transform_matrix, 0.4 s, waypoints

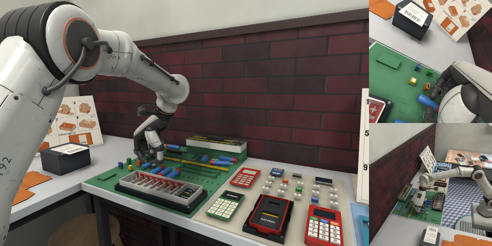R 674 245 3, -2 -10 -99, 20 97 -11, 7, tips 24 47 155, 25 88 157, 9 62 106, -14 57 94, -30 55 85. Base. Camera 97 -271 309, 83 53 -20, 53 -85 -3
matrix: -0.979 0.203 -0.019 0.674 0.204 0.974 -0.104 0.245 -0.002 -0.105 -0.994 0.003; gripper: 0.007; thumb: 0.024 0.047 0.155; index: 0.025 0.088 0.157; middle: 0.009 0.062 0.106; ring: -0.014 0.057 0.094; little: -0.030 0.055 0.085
base: 0.000 0.000 0.000

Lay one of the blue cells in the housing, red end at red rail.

matrix: -0.979 0.203 -0.017 0.674 0.204 0.974 -0.103 0.245 -0.004 -0.105 -0.994 0.004; gripper: 0.001; thumb: 0.024 0.052 0.155; index: 0.025 0.084 0.157
